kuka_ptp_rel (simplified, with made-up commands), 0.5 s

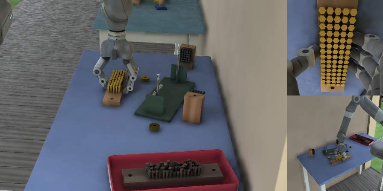R joints -15 48 5 116 -17 20 35, 499 148 26, 0 0 -100, 98 -19 0, 51, tips 0 -39 175, 30 36 178, 0 36 178, -30 35 178. Torso joints 851. Camera 414 -1291 729, 11 88 -46, 99 -11 4

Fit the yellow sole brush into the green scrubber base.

PTP_REL {A1 2.79, A2 -7.61, A3 1.15, A4 -1.22, A5 0.42, A6 10.24, A7 -2.98}
GRIP(36.6)
SET_middle({middle_x 0.0, middle_y -2.3, middle_z -0.6})
SET_ring({ring_x 0.0, ring_y -1.7, ring_z -0.7})
